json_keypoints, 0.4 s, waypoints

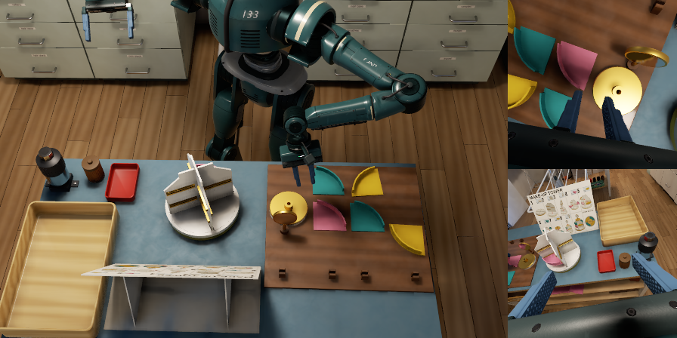R 358 -260 406, 66 51 -56, 60 -80 -2, 110. L 314 373 137, 15 30 -94, 64 -76 -14, 30. Base. Camera 1139 787 1527, -46 -33 -82, -56 83 -2
{"right": {"points": [279.2, -321.4, 473.5, 318.7, -208.4, 407.9, 396.9, -312.2, 405.0]}, "left": {"points": [295.8, 336.9, 249.7, 330.2, 353.8, 133.3, 298.2, 392.1, 140.3]}, "base": [0.0, 0.0, 0.000]}

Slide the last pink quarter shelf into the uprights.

{"right": {"points": [279.3, -321.4, 473.4, 318.8, -208.5, 407.8, 397.0, -312.3, 405.0]}, "left": {"points": [267.4, 439.0, 193.5, 308.4, 463.3, 80.5, 263.7, 486.6, 80.6]}}
